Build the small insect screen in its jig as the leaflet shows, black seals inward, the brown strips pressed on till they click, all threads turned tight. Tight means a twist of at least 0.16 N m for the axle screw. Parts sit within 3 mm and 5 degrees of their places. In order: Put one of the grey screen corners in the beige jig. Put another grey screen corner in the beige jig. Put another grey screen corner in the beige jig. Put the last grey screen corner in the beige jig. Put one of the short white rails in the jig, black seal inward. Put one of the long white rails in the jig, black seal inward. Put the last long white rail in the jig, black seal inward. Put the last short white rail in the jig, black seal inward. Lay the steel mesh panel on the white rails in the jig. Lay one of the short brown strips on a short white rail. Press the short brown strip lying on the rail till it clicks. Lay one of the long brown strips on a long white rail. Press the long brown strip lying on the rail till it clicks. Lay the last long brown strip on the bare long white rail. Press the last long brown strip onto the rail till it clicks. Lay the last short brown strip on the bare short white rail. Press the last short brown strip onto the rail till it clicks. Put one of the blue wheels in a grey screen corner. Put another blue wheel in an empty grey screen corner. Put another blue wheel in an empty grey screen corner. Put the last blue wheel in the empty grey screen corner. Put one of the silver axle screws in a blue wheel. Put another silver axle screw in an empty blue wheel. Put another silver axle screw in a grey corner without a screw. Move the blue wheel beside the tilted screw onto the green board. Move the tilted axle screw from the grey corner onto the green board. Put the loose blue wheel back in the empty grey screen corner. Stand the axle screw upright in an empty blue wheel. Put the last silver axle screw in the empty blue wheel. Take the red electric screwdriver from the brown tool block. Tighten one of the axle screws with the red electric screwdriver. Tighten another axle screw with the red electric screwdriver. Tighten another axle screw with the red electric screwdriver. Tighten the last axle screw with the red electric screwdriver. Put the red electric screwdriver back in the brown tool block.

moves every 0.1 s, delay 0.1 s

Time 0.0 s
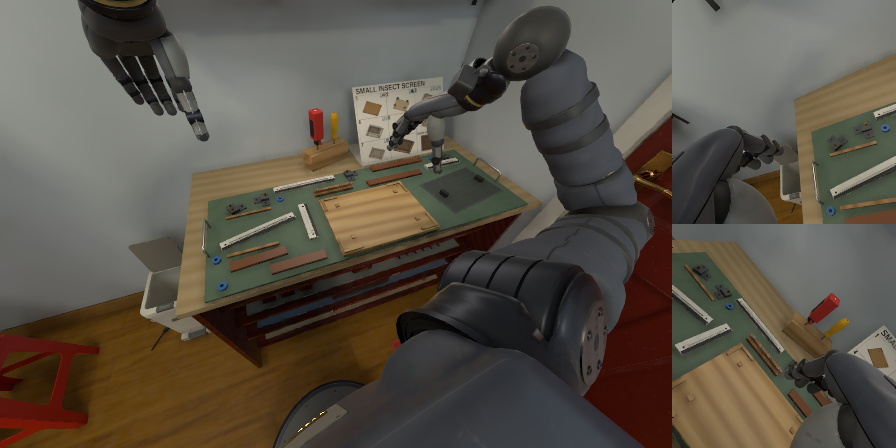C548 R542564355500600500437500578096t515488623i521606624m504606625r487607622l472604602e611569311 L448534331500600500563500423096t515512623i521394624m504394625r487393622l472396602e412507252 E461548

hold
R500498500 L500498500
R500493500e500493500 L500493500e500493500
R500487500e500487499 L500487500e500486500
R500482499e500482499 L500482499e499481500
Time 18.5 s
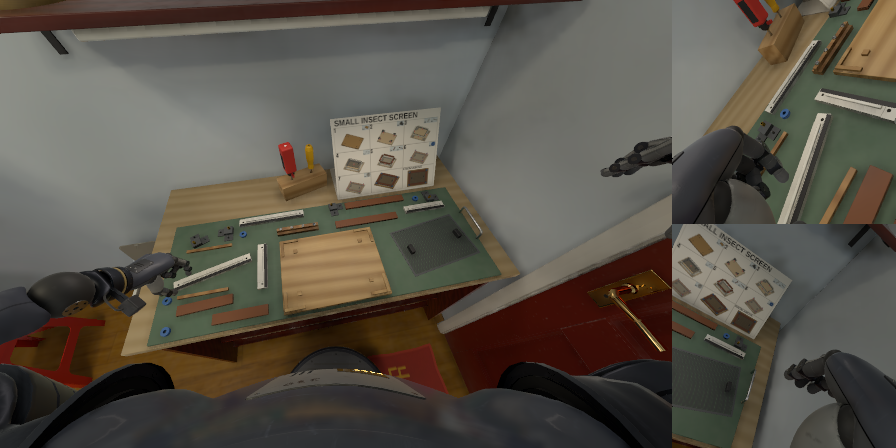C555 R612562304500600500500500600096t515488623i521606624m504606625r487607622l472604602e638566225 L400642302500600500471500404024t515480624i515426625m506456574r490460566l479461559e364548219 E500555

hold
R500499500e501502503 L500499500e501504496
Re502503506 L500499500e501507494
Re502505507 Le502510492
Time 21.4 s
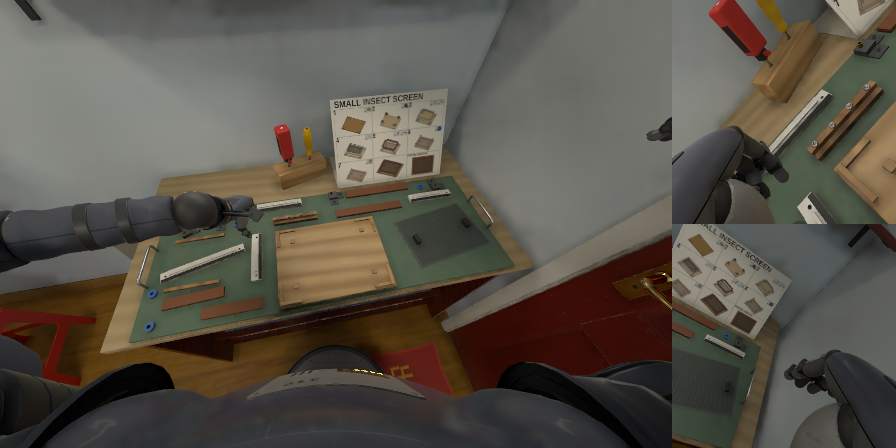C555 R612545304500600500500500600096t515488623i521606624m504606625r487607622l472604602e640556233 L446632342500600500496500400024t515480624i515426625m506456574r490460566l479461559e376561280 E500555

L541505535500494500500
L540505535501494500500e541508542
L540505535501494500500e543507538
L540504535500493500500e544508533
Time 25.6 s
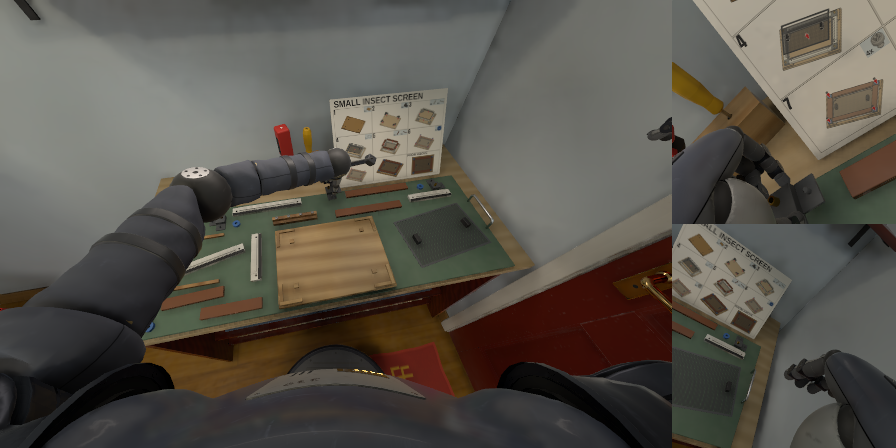C555 R612545304500600500500500600096t515488623i521606624m504606625r487607622l472604602e639555233 L495642385501600499526499403013t515472624i515432625m506456569r490460561l479460555e437573315 E500555

L468495462498501497500m500500497l500500498
L467499461498501497500m500500497r500499497l500499498e449496488
L468501461498501497500e452495485
L468500461497502497500m500499497r500499498l500499498
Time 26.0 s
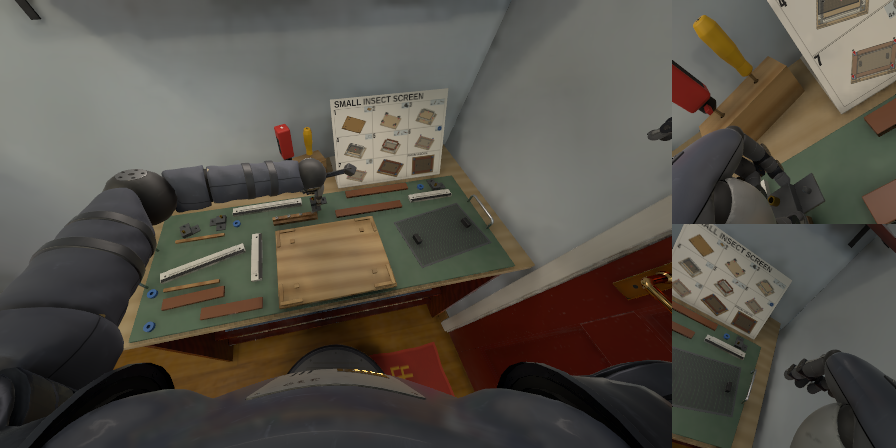C555 R612545304500600500500500600096t515488623i521606624m504606625r487607622l472604602e640556233 L484640370505600498525496403013t515472624i515432625m506456565r490459558l479460553e420572312 E500555

L467501461497502498500
L467501461498501498500
L469502463498501497500r499499499l500499499
L473503467497501497500e468495477
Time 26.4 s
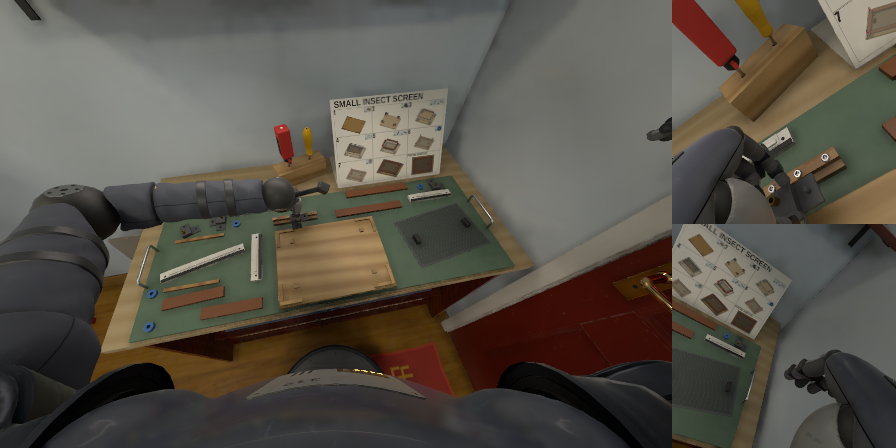C555 R612545304500600500500500600096t515488623i521606624m504606625r487607622l472604602e640556233 L470640353509599495522493403014t515472624i515432625m506455563r490459557l478459551e400571302 E500555

L481509477
L489514487499501499500r500498499
L496511494
L499504499
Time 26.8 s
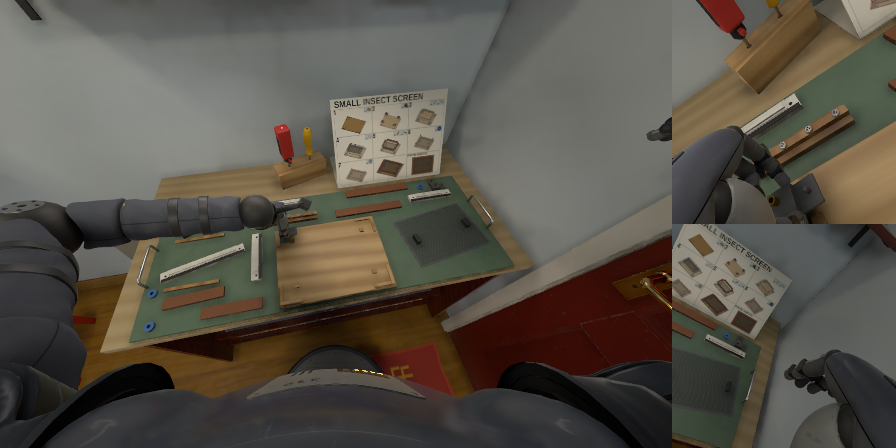C555 R612545304500600500500500600096t515488623i521606624m504606625r487607622l472604602e640556233 L462645344512599493521490403014t515472624i515432625m506455563r490457556l478458551e389572294 E500555

hold
hold
L500503500499501502500
L501505500499501503500
L501506500500501502500
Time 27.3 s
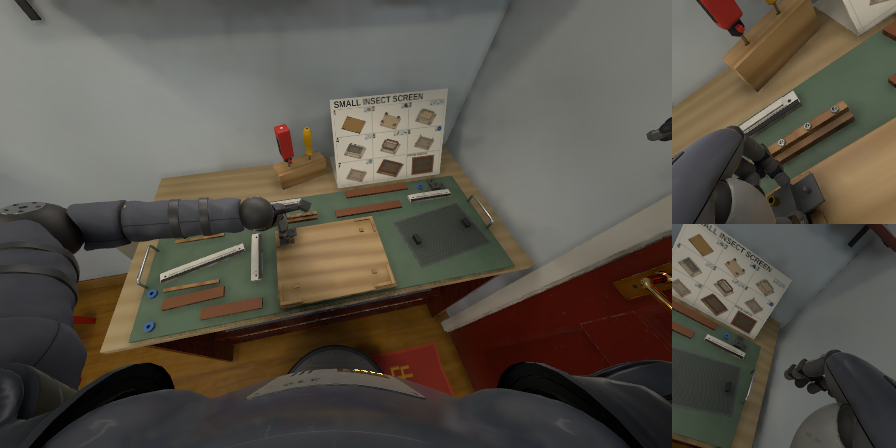C555 R612545304500600500500500600096t515488623i521606624m504606625r487607622l472604602e640556233 L462646344510599492520490403014t515472624i515432625m506455563r490457556l478458551e390572294 E500555

L500506500
L498504500
L497501501
L497500502
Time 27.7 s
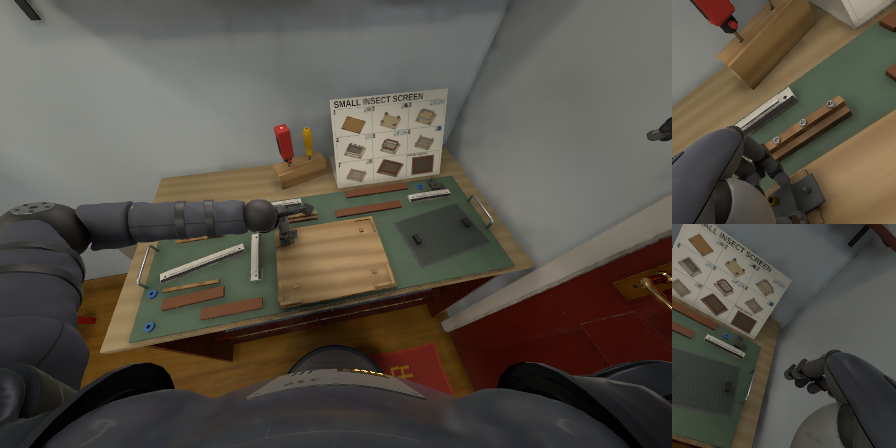C555 R612545304500600500500500600096t515488623i521606624m504606625r487607622l472604602e640556233 L462648344509599492520490402014t515472624i515432625m506455563r490457556l478458551e391573294 E500555

L499500501501500501500
L500501500502500504500
L502502499504500506500
L503503498505500507500
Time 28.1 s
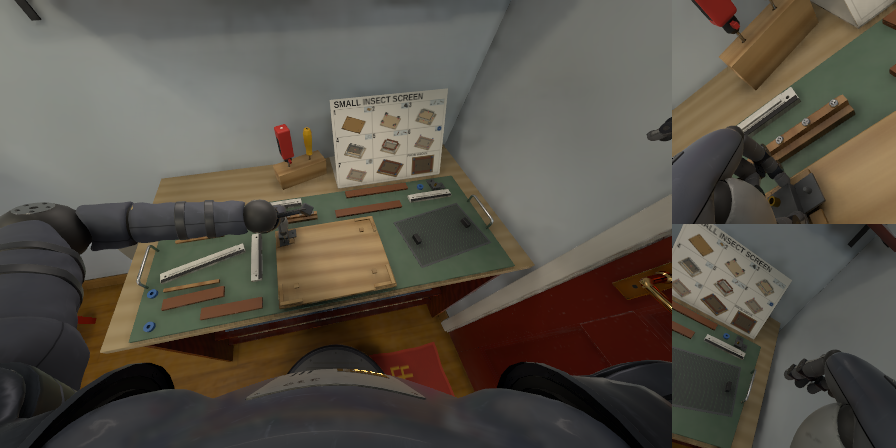C555 R612545304500600500500500600096t515488623i521606624m504606625r487607622l472604602e640556233 L462648344506600493520492402014t516472624i515432625m506455563r490457556l478458551e391573295 E500555

L503503498505499507500
L502501499503500505500
hold
L500500500500500500500
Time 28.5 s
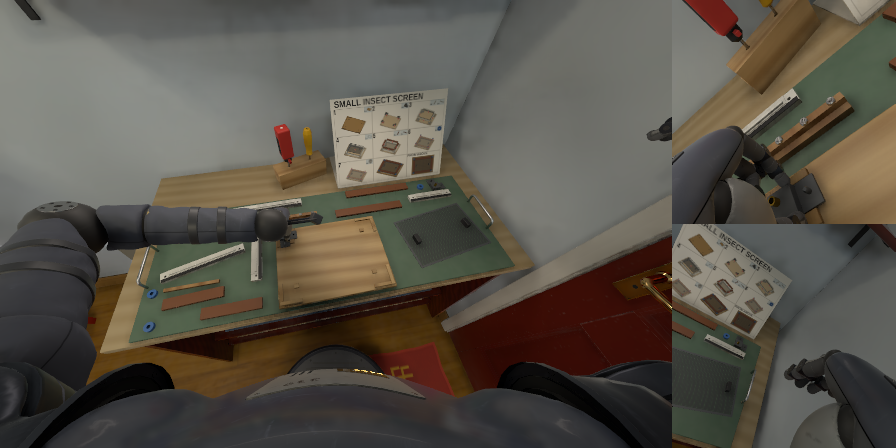C555 R612545304500600500500500600096t515488623i521606624m504606625r487607622l472604602e640556233 L462649344497600500520500402014t515472624i515432625m506455563r490457556l478458551e395575297 E500555

hold
Lt500492498i501507499
Lt500497500i500502500
Lt500501500i500499500
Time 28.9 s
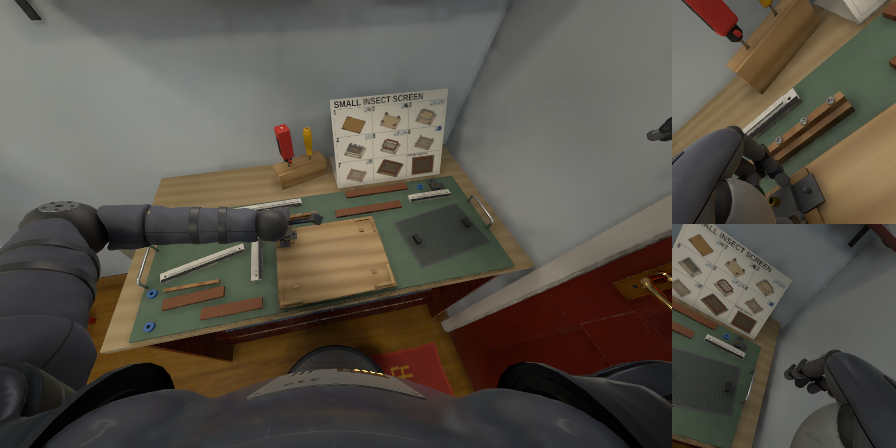C555 R612545304500600500500500600096t515488623i521606624m504606625r487607622l472604602e640556233 L462649344497600500520500402014t515473624i515431625m506455563r490457556l478458551e395575297 E500555

Lt500502500i500498500
Lt500503500i500497500
hold
Lt500504500i500499500m500501502r500501502l500501501
